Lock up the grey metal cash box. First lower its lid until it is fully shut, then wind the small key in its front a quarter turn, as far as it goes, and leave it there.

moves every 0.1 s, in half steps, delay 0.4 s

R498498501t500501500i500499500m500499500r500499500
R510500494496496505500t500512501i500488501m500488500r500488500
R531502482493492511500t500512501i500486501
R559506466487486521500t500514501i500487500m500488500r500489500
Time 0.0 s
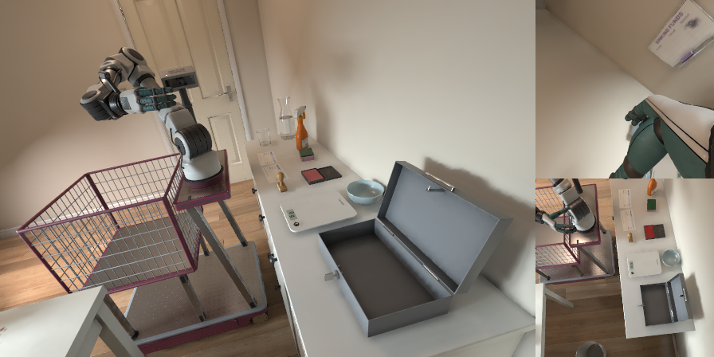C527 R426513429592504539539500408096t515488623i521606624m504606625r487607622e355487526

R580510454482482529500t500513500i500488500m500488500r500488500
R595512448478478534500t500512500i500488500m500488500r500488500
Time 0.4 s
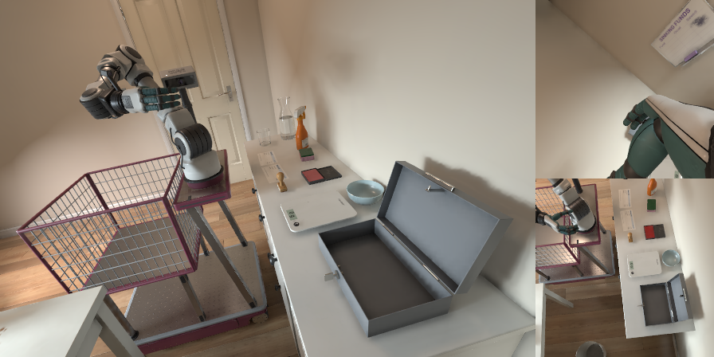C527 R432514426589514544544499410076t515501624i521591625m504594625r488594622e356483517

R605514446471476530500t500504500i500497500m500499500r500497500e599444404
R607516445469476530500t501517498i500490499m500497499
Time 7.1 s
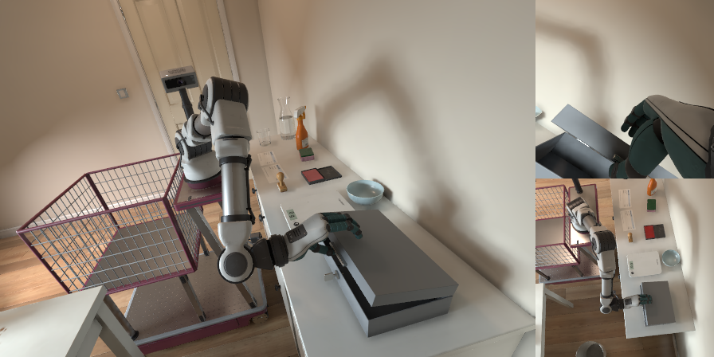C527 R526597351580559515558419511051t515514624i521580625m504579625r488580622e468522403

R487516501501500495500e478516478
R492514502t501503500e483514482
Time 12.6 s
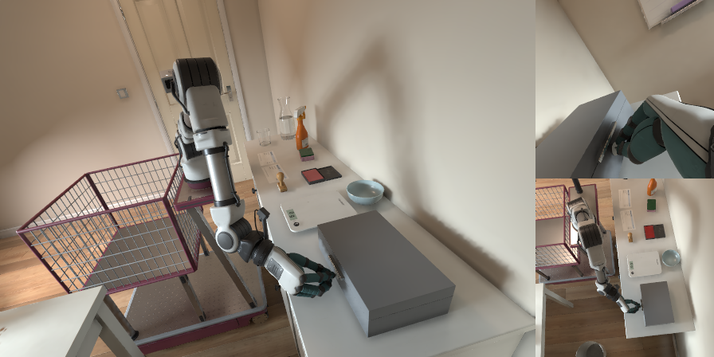C527 R515616344587547516518502402000t515542624i520553626m504554625r487547621e455508404

R498496501525514504500
R499498498539520508500
R498498497549526509500t505532482i498479489m502489494e476472511
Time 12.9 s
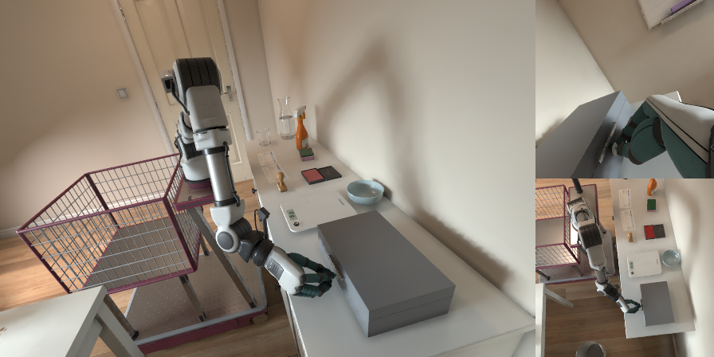C527 R515615344587547517517503402000t515542624i521552626m503554625r487547621e455508404

R499498498557530511500t507537479i498478489m502487493e464472505
R499500498563532513500t508541475i498478488m502485492e448478493
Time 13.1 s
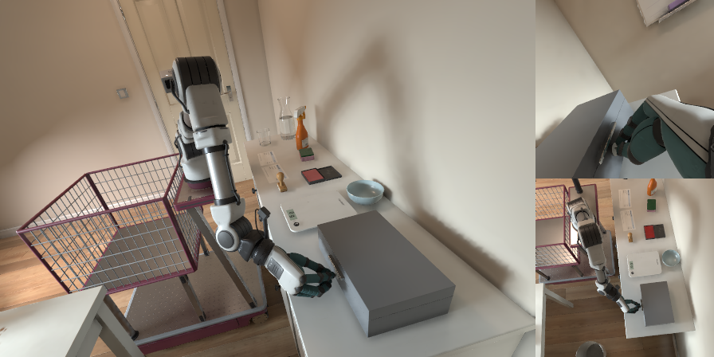C527 R515616344587547516514509401000t515541624i521552626m503554625r487547621e454506405

R499500498558530513500e432490479
R498500497544524509500t510540475m499483491e439500475
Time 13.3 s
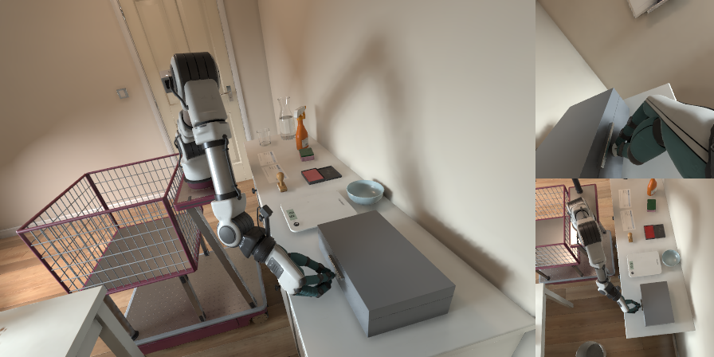C527 R515616343587547517506524403000t514540624i521550625m503555625r487547621e452503406

R497498495534520508500i498480489e469504486
R495500496529518506500t516539476i498483491m498482490e514502504
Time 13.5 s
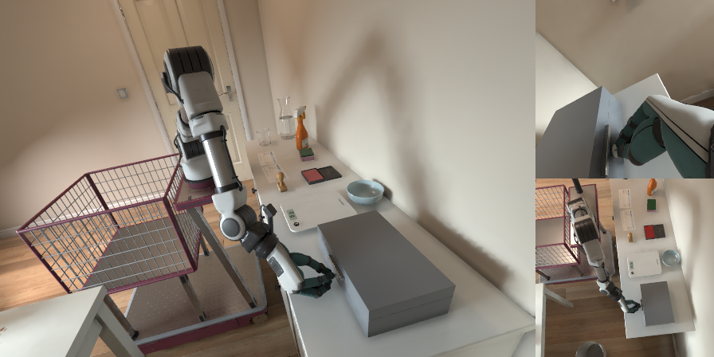C527 R515616343587546517494545411000t513541624i521549625m505556626r487547621e447500406

R495504499534518506500t518539476i499489494m504483491e557502523
R495504499542522508500
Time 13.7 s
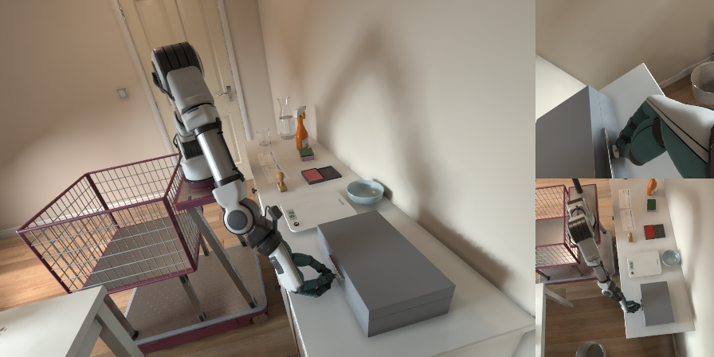C527 R515616343587547517482561423000t509542623i521547624m510556625r487547621e440500404

R495504499553526511500t518538476m499482489
R495506499560530512500t519538476m496481488
